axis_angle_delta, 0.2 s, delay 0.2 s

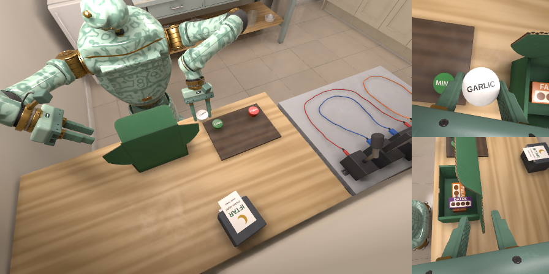R 620 -176 289, 14 63 -77, 97 7 23, 34. L 576 194 143, 45 -4 -89, -9 -100 -1, 49. Base. Camera 1039 37 752, -50 18 -84, 38 92 -3

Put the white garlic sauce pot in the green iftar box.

right position: 1.0 -1.3 -3.3; rotation: -0.78 0.53 -0.34 17.1
left position: -2.3 -11.9 -0.7; rotation: -0.07 0.05 -1.00 8.8; gripper: 4.7
base: 0.0 0.0 0.0
